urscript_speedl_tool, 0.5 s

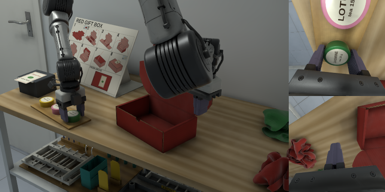R 161 449 888, 0 100 0, -66 0 75, 0. L -265 593 1130, 0 100 0, 75 0 66, 57. Base. Camera 1472, 0 42 91, 100 0 0

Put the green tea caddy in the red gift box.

speedl(in_tool([0.000, 0.000, 0.000, 0.00, 0.00, 0.00]), a=5) # right
rq_move(254) # right
speedl(in_tool([-0.016, 0.010, -0.122, 0.00, 0.00, 0.00]), a=5) # left
rq_move(111) # left
set_base([0.000, 0.000, 0.000])
